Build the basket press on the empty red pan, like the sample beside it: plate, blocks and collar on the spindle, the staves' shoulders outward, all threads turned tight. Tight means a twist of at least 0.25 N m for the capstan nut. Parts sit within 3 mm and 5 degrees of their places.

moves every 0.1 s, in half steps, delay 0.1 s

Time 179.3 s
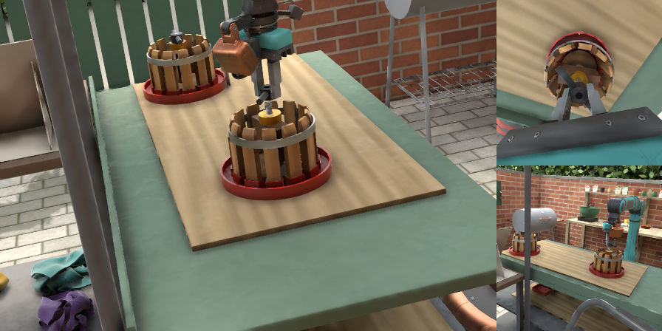C526 R498638612499600500575500434029

R501500502
hold
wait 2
R501498502
R500500500
R500504500
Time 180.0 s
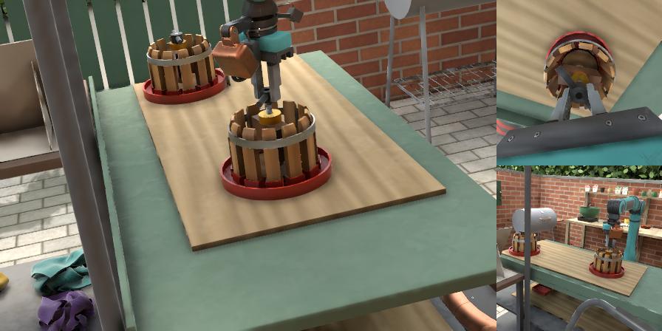C526 R497639612499600500575501434029

R503508500
R503510500
R504512502
R501512502
R501512502
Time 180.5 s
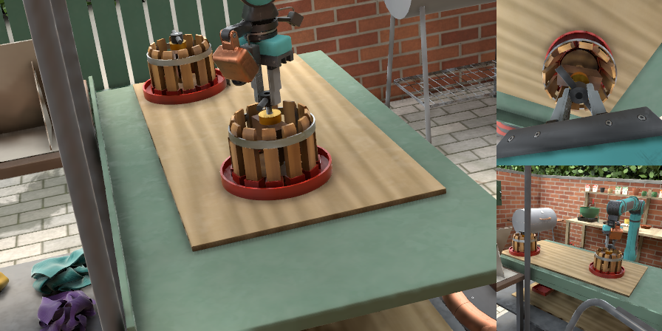C526 R497641611499600500575501434029

R501512502
R501512502
R503512500
R503512500
R501496502
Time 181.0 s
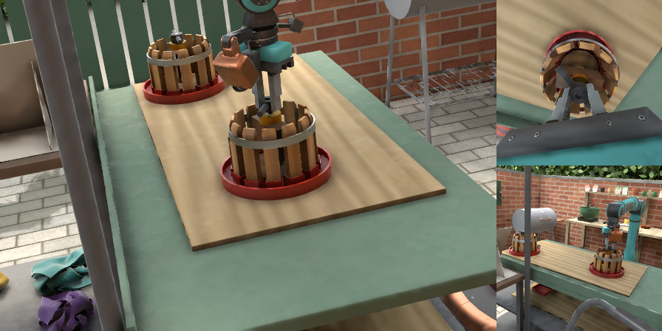C526 R497644612500600500575500434029

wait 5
R503496500500502500500
R503498500500520500500
R503498500500544500500
R503500500500570500500
R501502501500588500500
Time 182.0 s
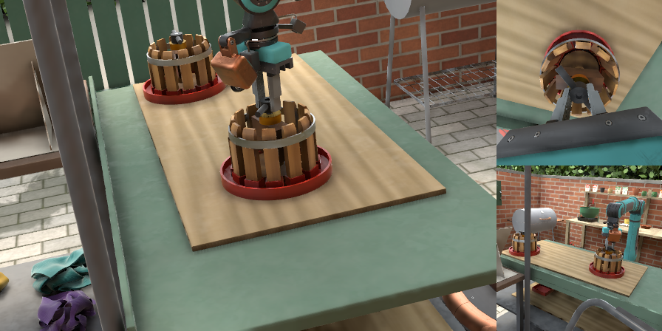C526 R497644612500600500567500426029

R502500501500600500500
R502500501500604500500
R502500501500606500500
R502500501500608500500
R502500500498608500500
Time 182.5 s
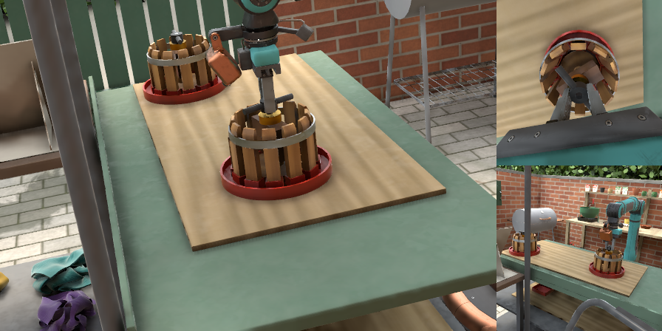C526 R497644612500600500507500400029

R502498500498608500500
R502498502498608500500
R502500501498608501500
R503500501498608501500
R503498501498608501500
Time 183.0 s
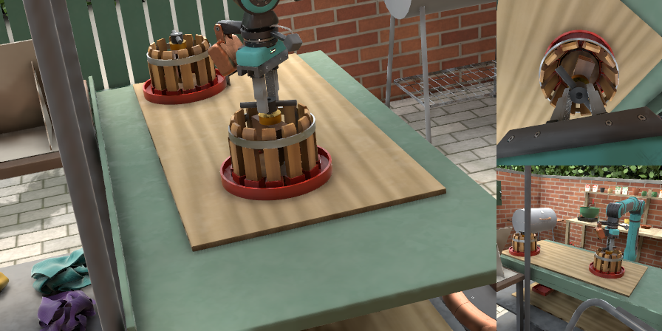C526 R497644612500600500440500420029

R503498500498608501500
R502498501499608502500
R502498501499606502500
R502500501499606502500
R502500501499606502500
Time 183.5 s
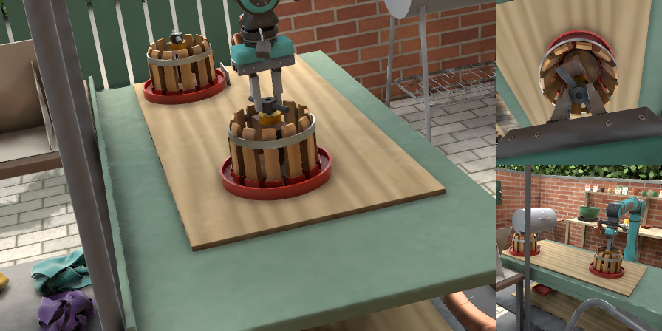C526 R497644612500600500402500479029

R502498500500608502500
R502498500500608502500
R502498500498608502500
R502498501499608502500
R503500501499606503500
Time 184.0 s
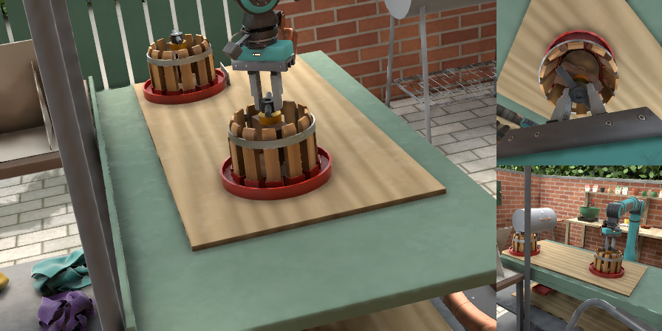C526 R497644612500600500413500549029

R503500501499600503500
R503498500500586503500
R502498501500560503500
hold
R502498501
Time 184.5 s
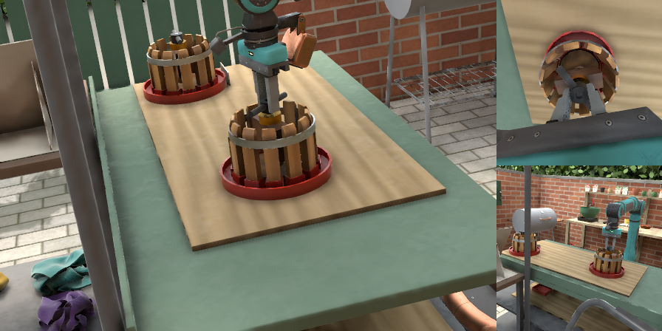C526 R497644612500600500454500589029

hold
hold
hold
R502500501501500503511
hold
hold
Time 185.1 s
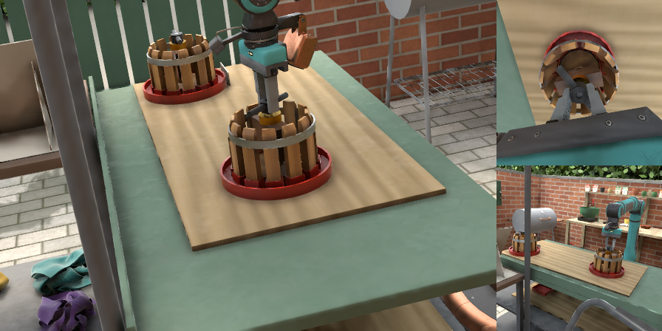C526 R497644612500600500456500590039

hold
R502492501
R502478501
R500466500
R494460499
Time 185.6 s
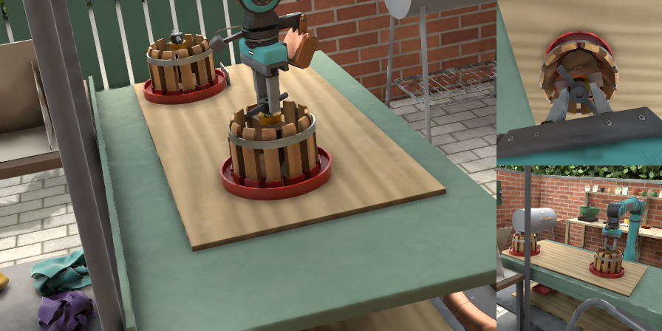C526 R497643612499600500456499590040

R482464496500500500460
R462474495
R451488501
R450500516
R462512533
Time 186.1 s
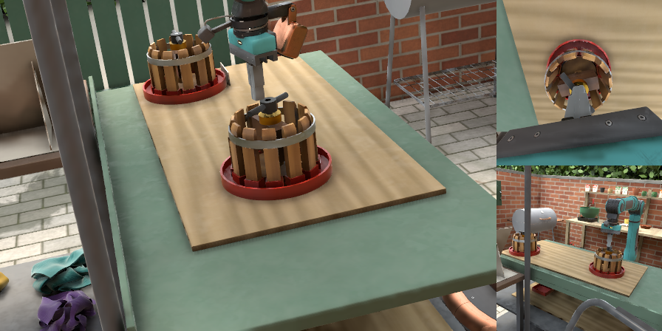C526 R492638611500600500456499590000

R490524548
R518530555499496502500
R552526554500484500500
R578516540500470500500
R593508512500460500500
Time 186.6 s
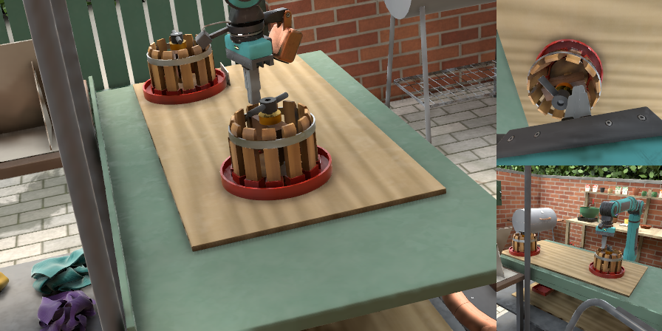C526 R492643620500600500453500588000

R592504479502454501500
R576502444502454501500
R551500421500454500500
R514498408500454500500
R476500412501452499500
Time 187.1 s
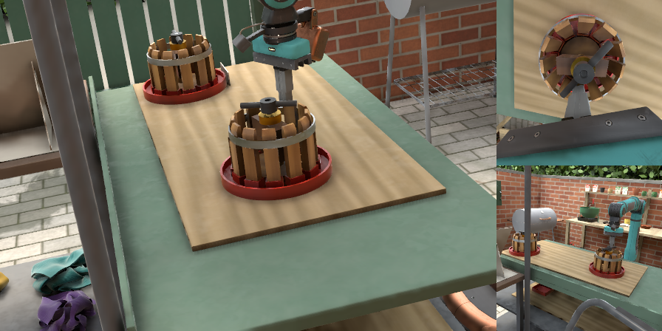C526 R507644613499600500429499571000

R441500429501452499500
R417498457500452500500
R409498494499454498500
R414498533498454501500
R435498565498454501500
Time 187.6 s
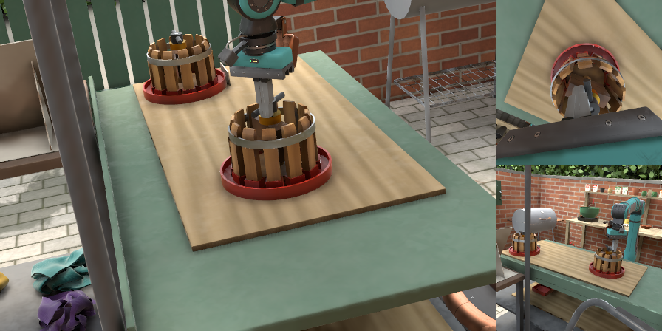C526 R494644603500600501411500545000

R464498588498454501500
R503496595500454500500
R537496589501454502500
R571498567500452502500
R590498534500452502500
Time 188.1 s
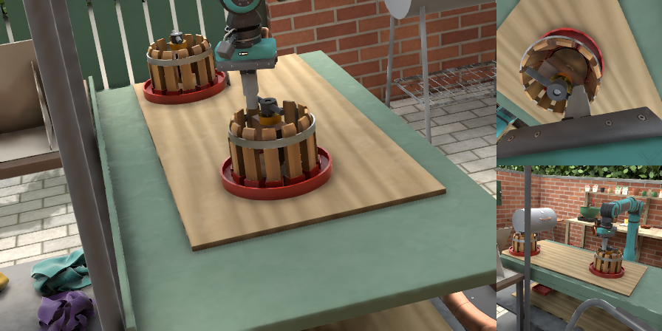C526 R491644618500600500401500516000

R596498496502452500500
R586498461502454500500
R562498430502454500500
R530500412500454500500
R492500408500454500500
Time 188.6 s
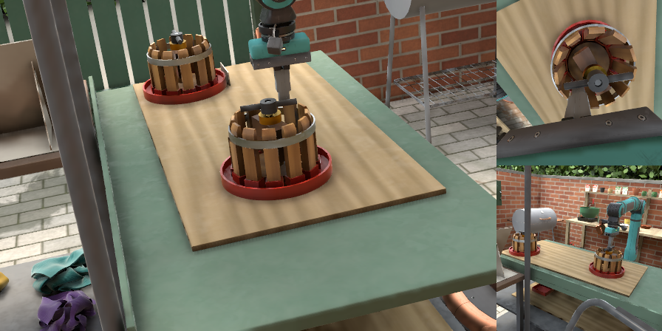C526 R506644615499600500401499484000

R457500418500452498500
R428500444500452498500
R411498477500452500500
R410498516498454499500
R425498551499454502500
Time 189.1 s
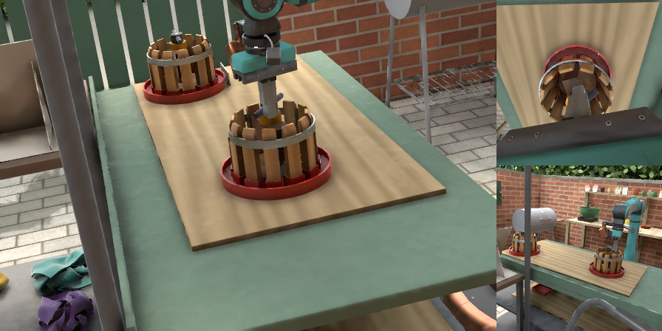C526 R496645603500600501411500454000

R454498579500454500500
R485496595499454502500
R523498594500454500500
R557498579500454500500
R584498548501454501500
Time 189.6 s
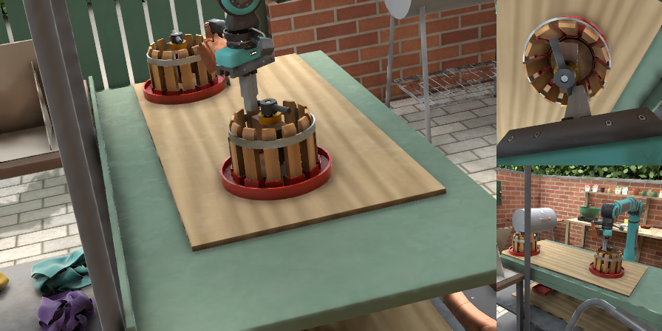C526 R490645617500600500429500429000

R596498514501452501500
R592498473501452502500
R574498441500452500500
R542498417500454500500
R509498408500454500500
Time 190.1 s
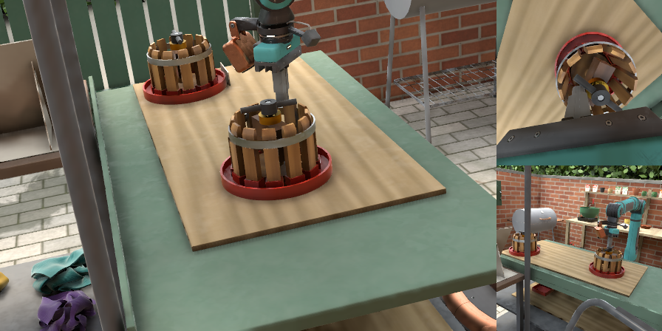C526 R505645616499600500455500411000

R470500412500454500500
R440500431499454498500
R417500464499454498500
R409498499500452498500
R416498539500452500500
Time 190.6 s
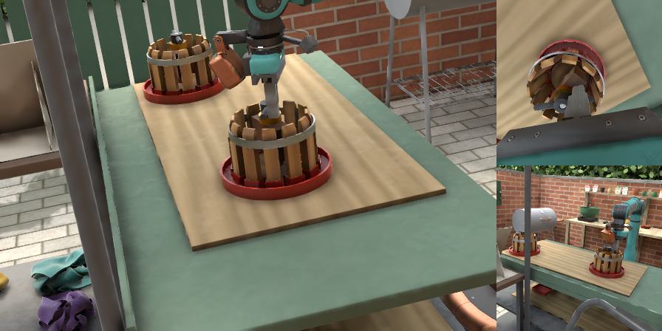C526 R498645603500600501484500401000

R438496568500452500500
R471496590500454502500
R508498596500454502500
R544498585500454502500
R570498565500454500500
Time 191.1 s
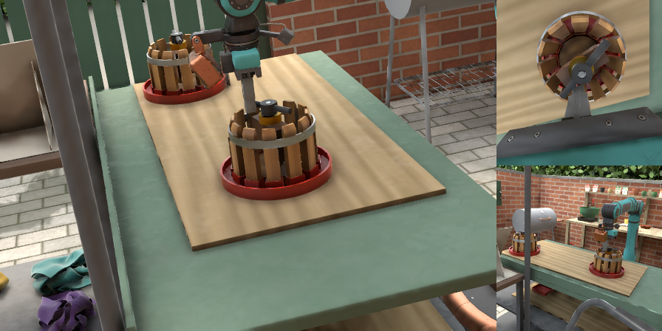C526 R489645615499600500516500401000

R585498533500454500500
R583498505500454500500
R570498485500452500500
R552496477500456500500
R529486485
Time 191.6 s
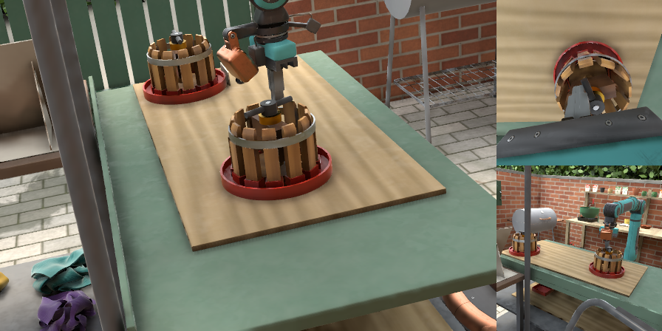C526 R503645620499600500545500411000

R511476492500484500500
R492464493
R477462488500498500540
R465470473500500500540
R459482464500500500540
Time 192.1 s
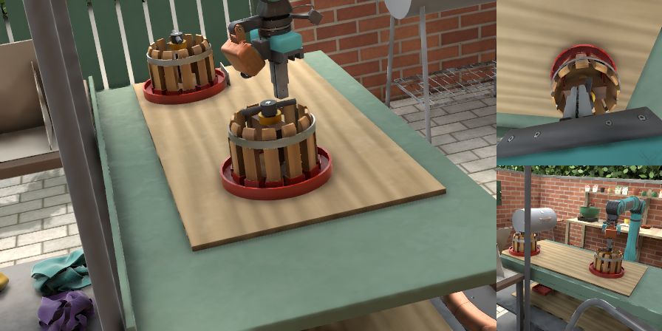C526 R503640617499600500554500416013

R465492466500500500521
R474498474
hold
hold
hold
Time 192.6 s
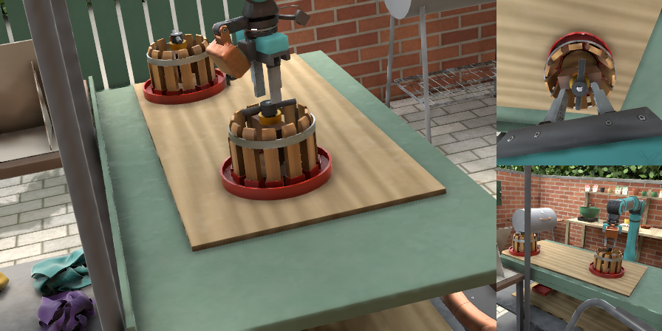C526 R498639612499600500554501416044

hold
R503508499500490500500
R503520499500482500500
R503528499500482500500
R502530501
R502524501
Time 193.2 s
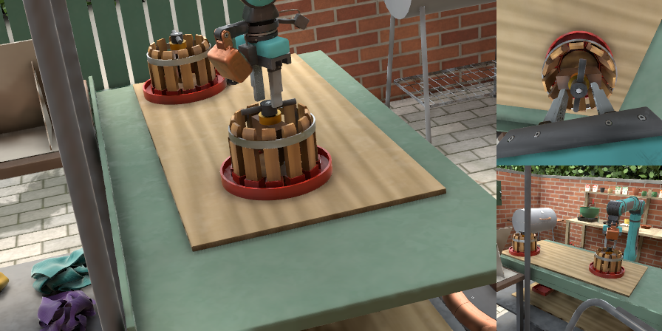C526 R498642612499600500559501420044

R502518501
R502510501
hold
hold
R502498501500500500460
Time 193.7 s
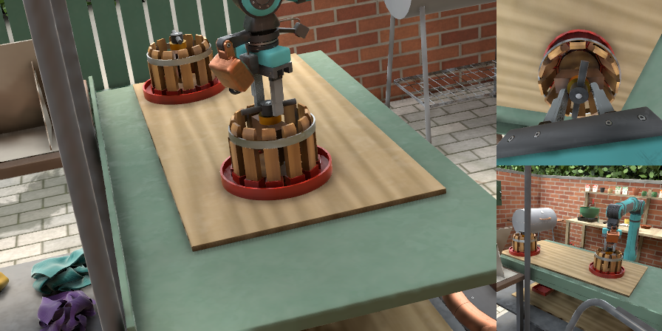C526 R497646612499600500561501421044

R502498501500500500460
R502498501500500500468
hold
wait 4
R502498501500522500500
R502498501500546500500
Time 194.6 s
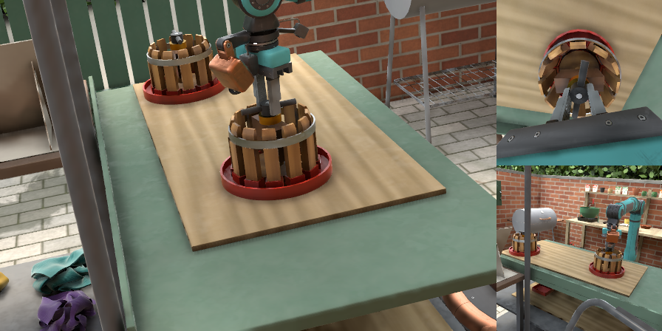C526 R497646612499600500561501421029

R502498501500580500500
R502498501498606499500
R502498501498624499500
R502498501498632499500
R502498500498634500500
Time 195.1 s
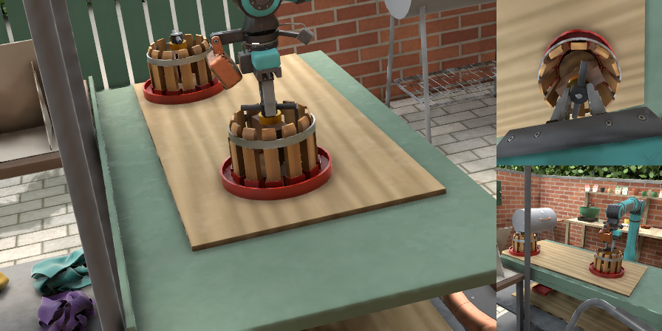C526 R497646612500600500507500400029

R502498500498634500500
R502498500498634500500
R502498499498636501500
R503498501498636501500
R503498500499634501500
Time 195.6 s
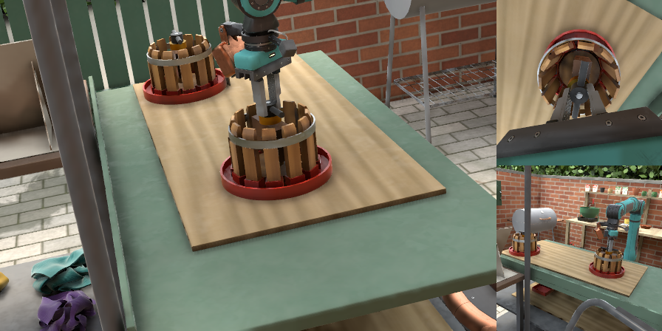C526 R497646612500600501426500432029

R503498500499628502500
R502498501499618502500
R502498501499602502500
R502498500500584502500
R502498500500566502500
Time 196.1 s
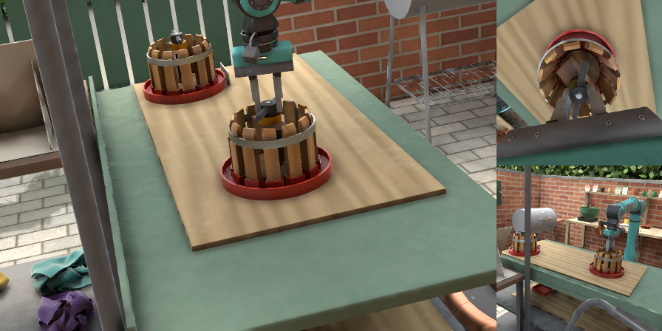C526 R497646612500600500400500505029

R502498500498550502500
R502498500498534502500
hold
hold
hold
